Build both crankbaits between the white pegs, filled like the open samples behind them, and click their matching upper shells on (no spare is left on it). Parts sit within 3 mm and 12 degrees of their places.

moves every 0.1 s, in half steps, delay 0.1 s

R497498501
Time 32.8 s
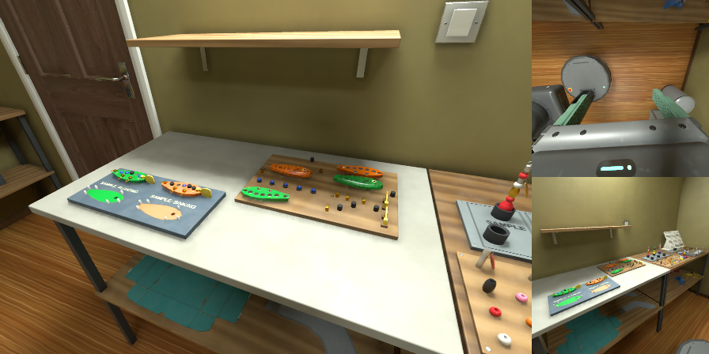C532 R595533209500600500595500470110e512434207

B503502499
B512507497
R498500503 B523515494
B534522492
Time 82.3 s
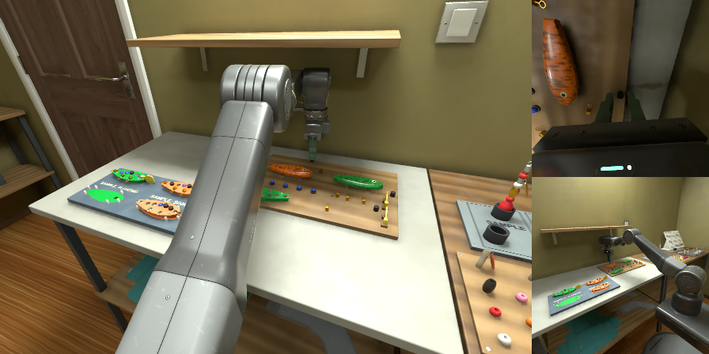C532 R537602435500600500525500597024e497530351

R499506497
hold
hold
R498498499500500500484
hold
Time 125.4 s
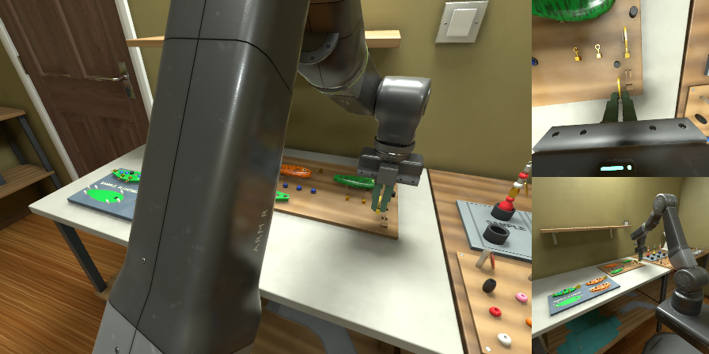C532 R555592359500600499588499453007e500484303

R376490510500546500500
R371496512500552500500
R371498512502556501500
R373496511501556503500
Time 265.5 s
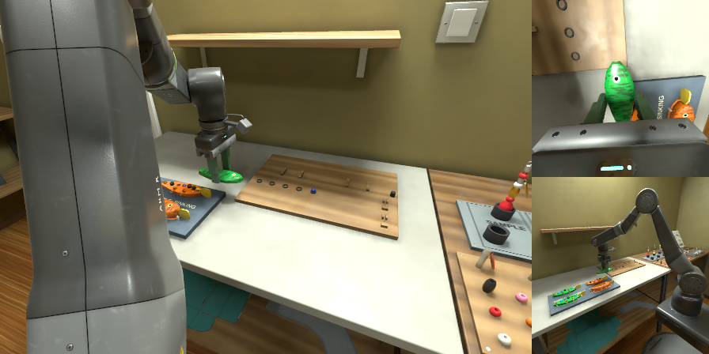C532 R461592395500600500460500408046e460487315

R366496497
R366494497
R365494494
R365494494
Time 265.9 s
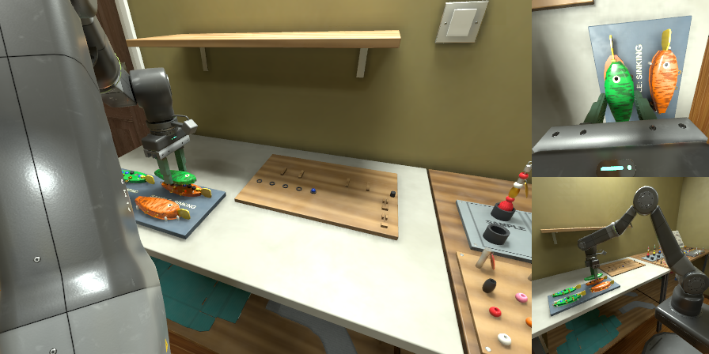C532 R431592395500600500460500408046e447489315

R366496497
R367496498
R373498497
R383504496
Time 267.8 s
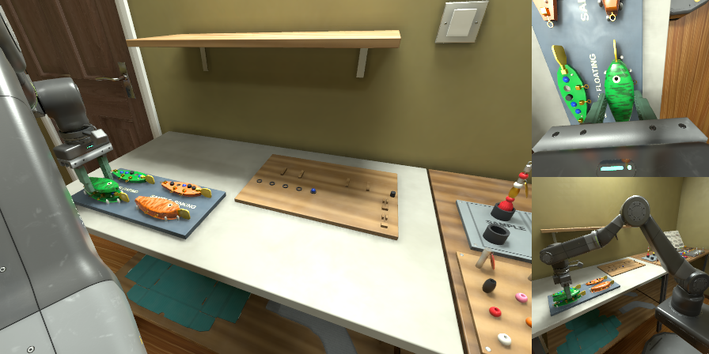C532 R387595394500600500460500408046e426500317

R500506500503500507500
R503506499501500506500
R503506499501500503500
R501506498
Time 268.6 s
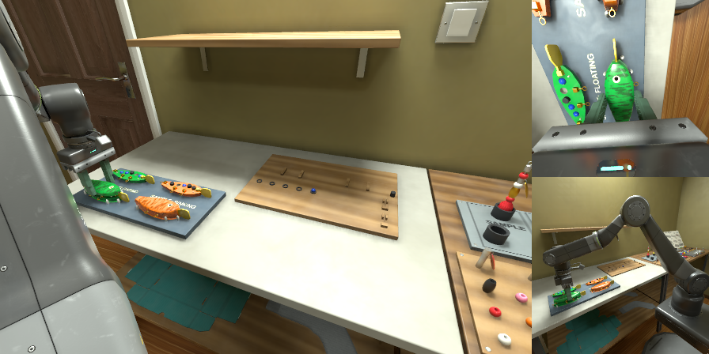C532 R387598394496600501460499408046e427500318

R501500498
R499502497
R499502497
R501502498499500497500
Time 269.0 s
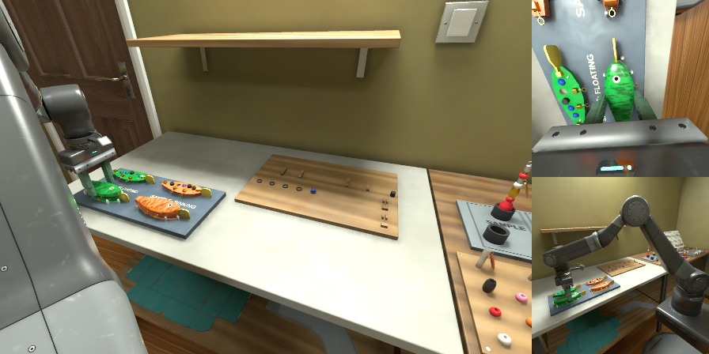C532 R387598394496600501460499408046e426500318

R501502498498500496500
hold
hold
hold
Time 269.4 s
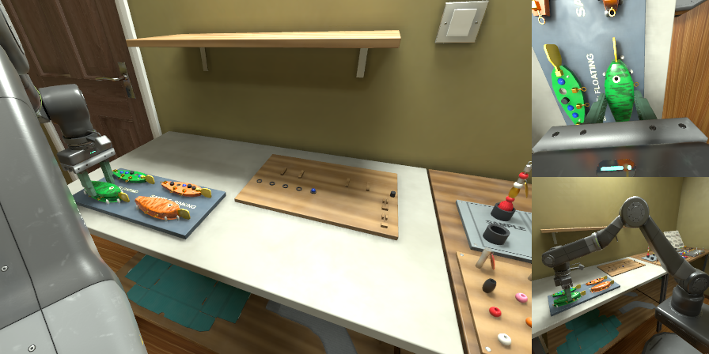C532 R387598394497600500460499408046e426501318

R504502498499500497500
R507502497500500496500
R506502499
R503502502
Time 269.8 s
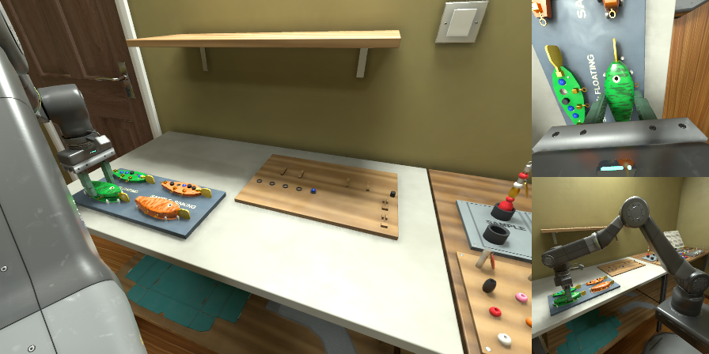C532 R387598394499600500460500408046e426501318

R501502503
R497502501
R497502498
R499500494
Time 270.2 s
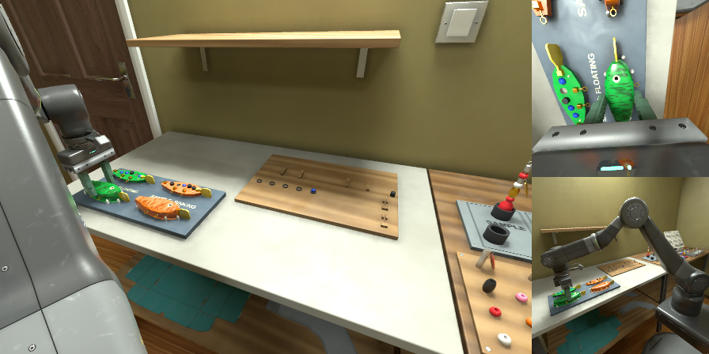C532 R387599394499600500460500408046e425501318

R501500494
R504500493
R507500497
R507498500
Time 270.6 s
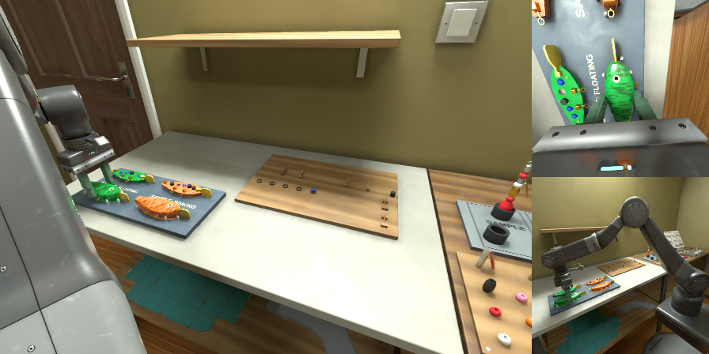C532 R387599393499600500461500408046e425501318

R503498499
R498498499
hold
R500498500
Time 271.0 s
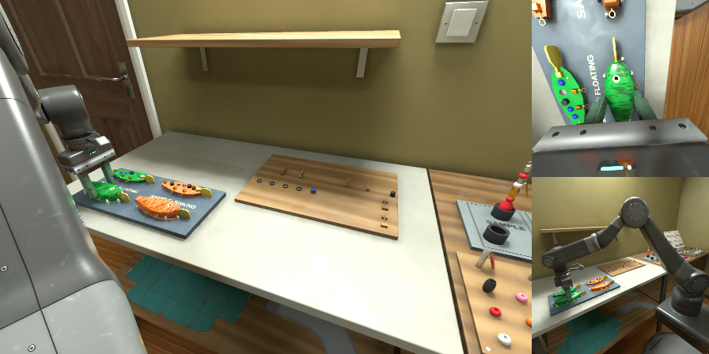C532 R387599394500600500460500408046e425501318

hold
hold
hold
R500500500498500499500
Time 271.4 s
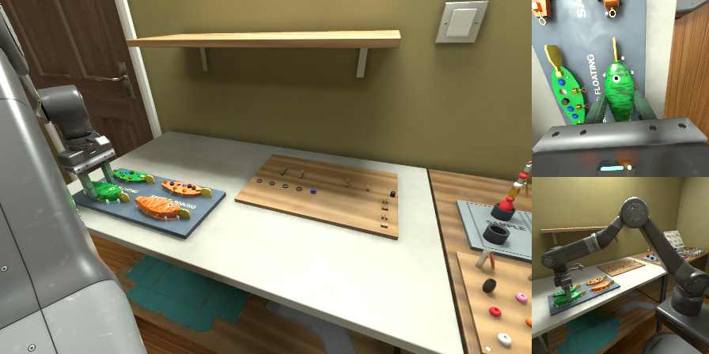C532 R387599394499600500460500408046e425501318

R501500503
R502500501498500499500
R506498499
R505498496
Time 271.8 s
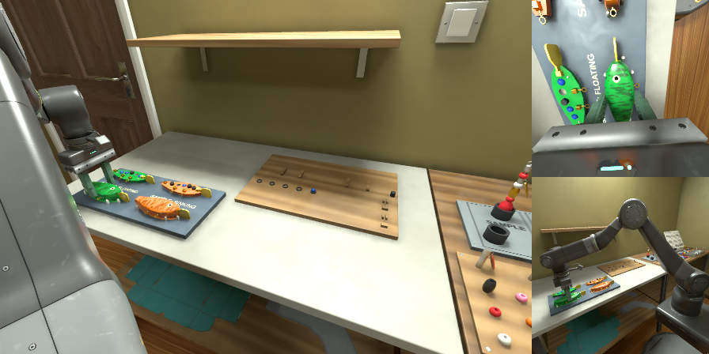C532 R387599394500600498461499408046e425502319

R504498493
R500498493
R496500495
R496500500
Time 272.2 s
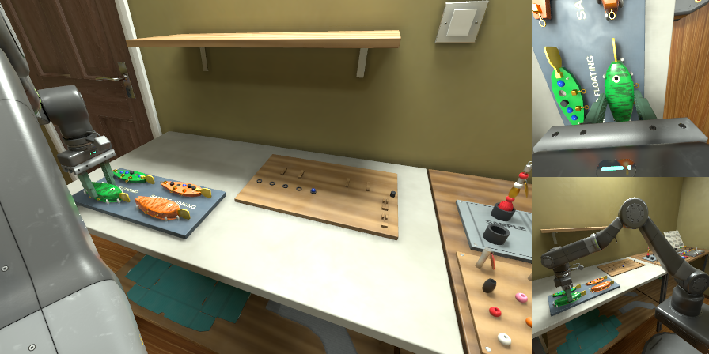C532 R387599393501600499461499408046e425502319

R496498502
hold
R503498502
hold
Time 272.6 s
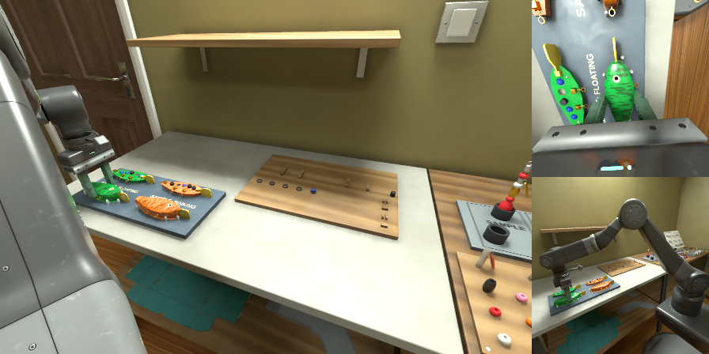C532 R387599394501600498460499408046e425502319

R502496497501500498500
hold
R502496497499500497500
hold
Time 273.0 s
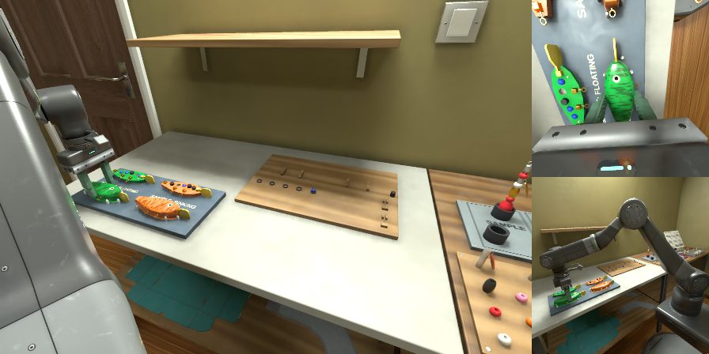C532 R387599394502600498460499408046e424502319

hold
hold
R501500498
R501502498501500503510
hold
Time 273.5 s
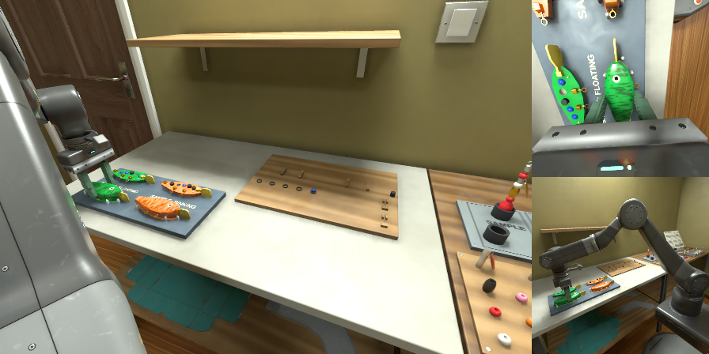C532 R387599394502600498460499408046e424502319

hold
hold
hold
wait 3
R501488498
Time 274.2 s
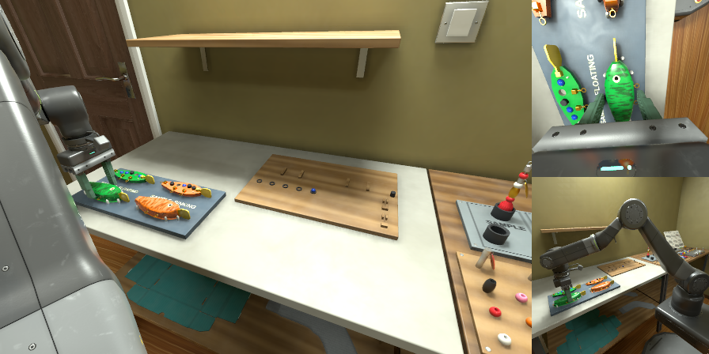C532 R387599394501600498460499408056e425502319

R501480498
R498478499502500501500
R496482500503500502500
R497490501
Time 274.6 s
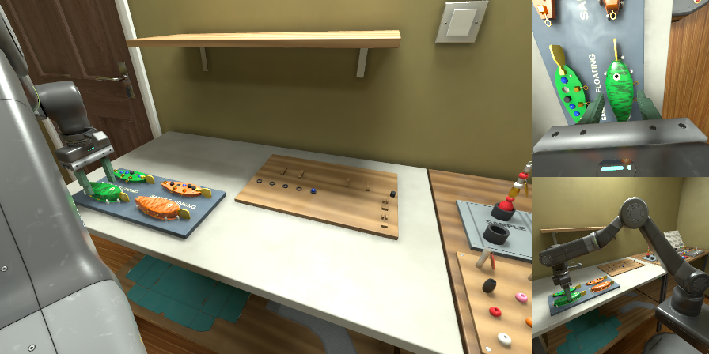C532 R387596394501600499460500408056e425501318

hold
R501498498499500502460
R501498498499500502460
R501498498500500500460
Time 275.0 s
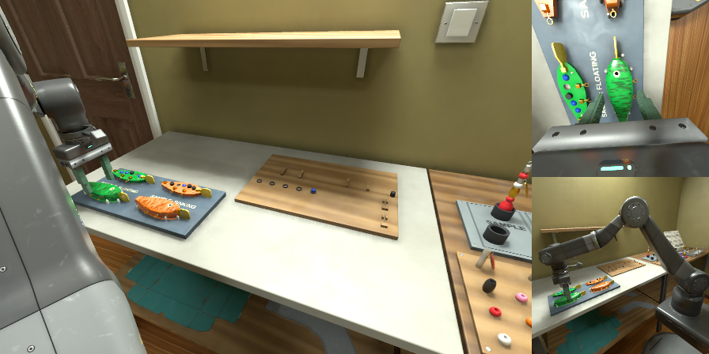C532 R386595394499600499460499408056e425501318

hold
R501498498500500500469
hold
hold
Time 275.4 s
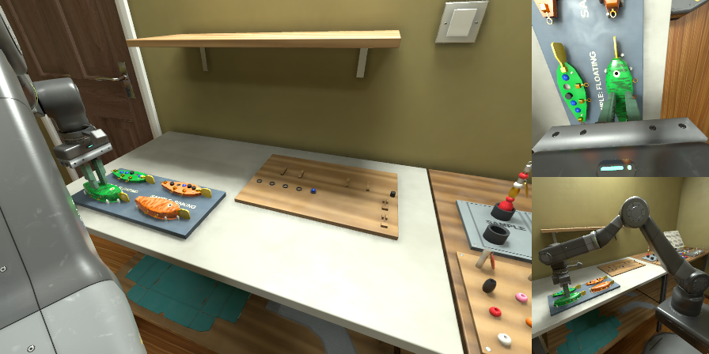C532 R386595394500600499460499408016e425501318

R501502498
R501508498
R501512498
R501514498
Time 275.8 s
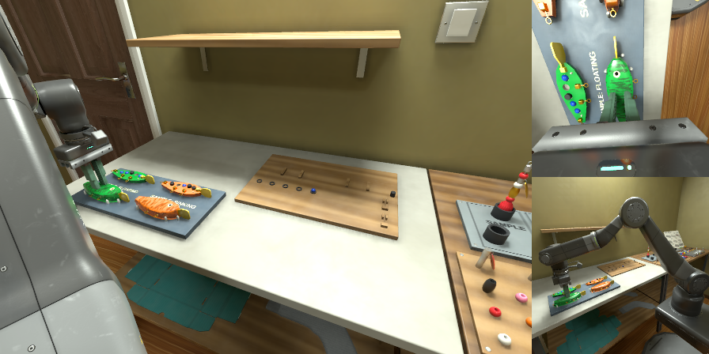C532 R386596394500600499460499408013e425501318

R502520497
R502526497
R502530497
R502536497
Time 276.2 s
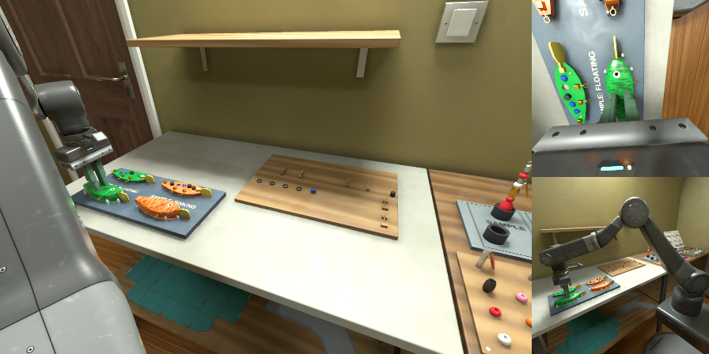C532 R386597394500600500460500408013e425501318

hold
R502534497
R502526497
R502514497
R502504497
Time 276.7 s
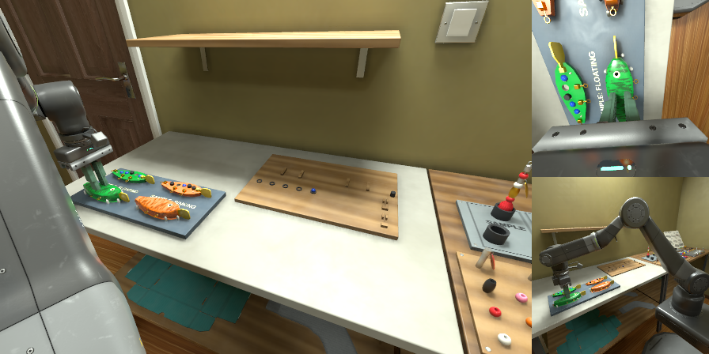C532 R386597394500600500460500408013e425502318

R502494497500500500540
R502488497500500500540
R501482498500500500540
R503488499500500500540
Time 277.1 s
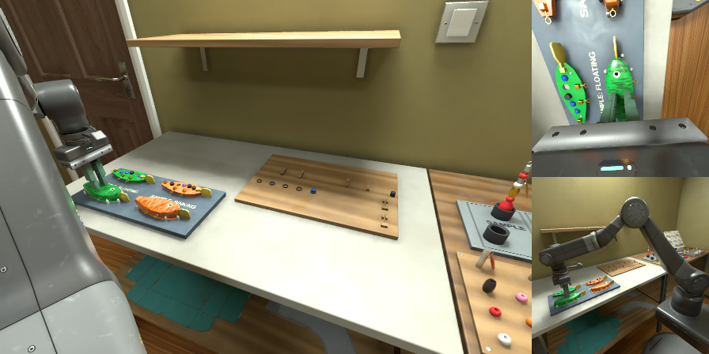C532 R386595394500600500460500408013e425501318

R501496498500500500540
R501498498500500500530
hold
hold
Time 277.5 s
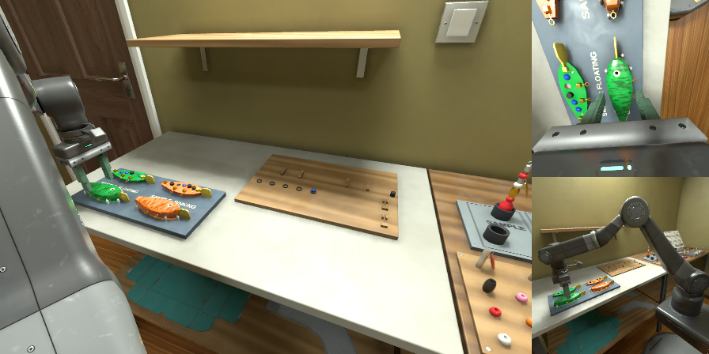C532 R386594394500600500460500408053e425501318

hold
hold
hold
R502488497
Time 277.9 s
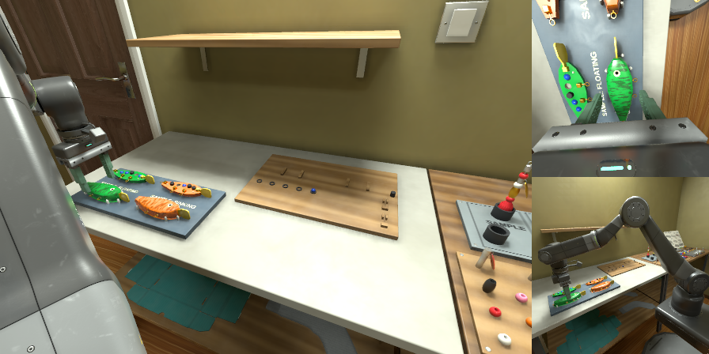C532 R387594394500600500460500408064e425501318

R503474495
R506452487
R511432479
R522420457
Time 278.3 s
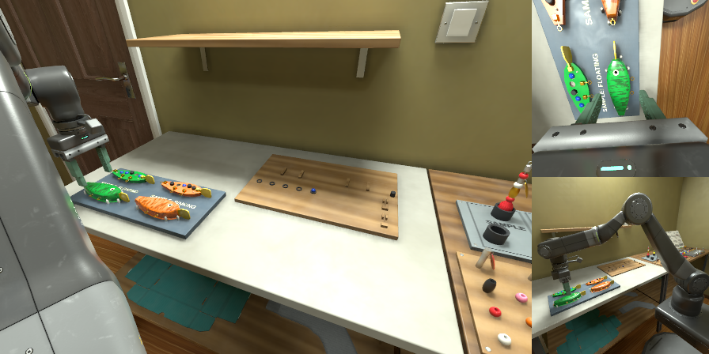C532 R388585392500600500460500408064e428496314

R532418440
R532428437
R529446445
R520466460
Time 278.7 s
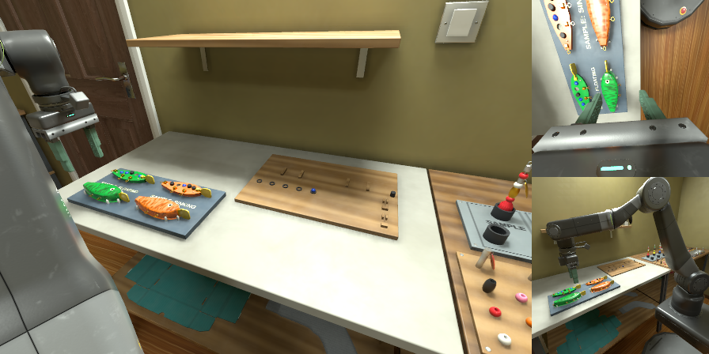C532 R394569379500600500461500408064e437485301

R513478475
R507490488
hold
hold
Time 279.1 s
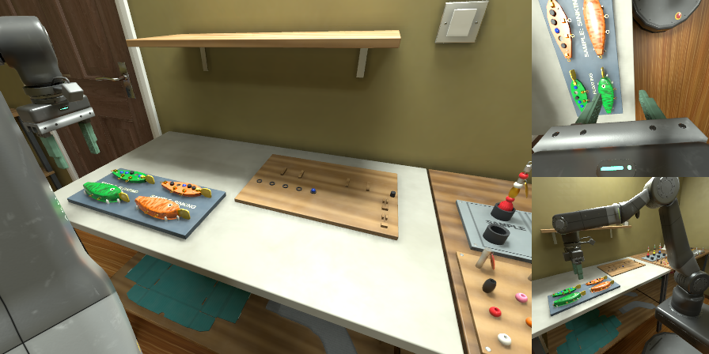C532 R396567376500600500461500408064e439483298

hold
hold
hold
hold
